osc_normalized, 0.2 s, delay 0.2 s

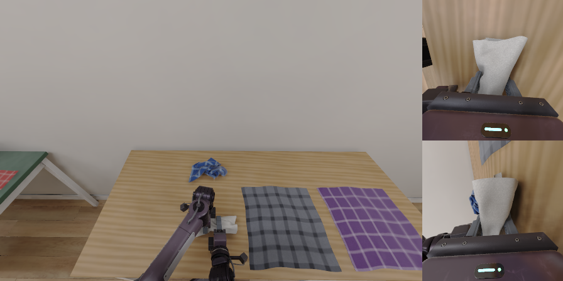R 374 -35 867, 93 0 -38, -38 0 -93, 42. L 374 25 843, -21 0 -98, 98 0 -21, 50. Base. Head 0 45. Camera 135 -1 1635, 71 0 -71, 0 -100 0

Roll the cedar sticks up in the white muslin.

[0.000, 0.000, 0.000, 0.000, 0.000, 0.000, 0.28, 0.000, 0.004, 0.003, 0.000, 0.000, 0.000, 0.15, 0.000, 0.000, 0.000, 0.000, 0.000]
